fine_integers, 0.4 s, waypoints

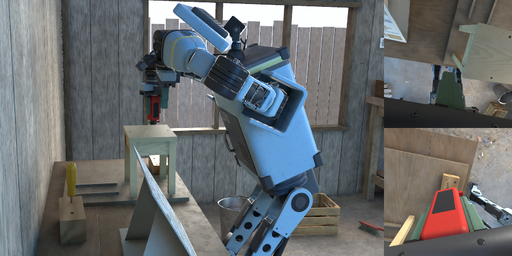R 359 -305 1051, -1 -1 -100, -91 -41 1, 42. L 386 183 1159, 0 -15 -99, 2 -99 15, 0. Base. Camera 617 1682 1405, -21 -96 -21, -98 21 2
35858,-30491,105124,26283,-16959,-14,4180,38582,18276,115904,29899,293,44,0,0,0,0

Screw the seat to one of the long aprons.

33238,-30312,103796,27061,-15872,-38,2993,38581,18292,115919,29905,294,53,18,2,23,1
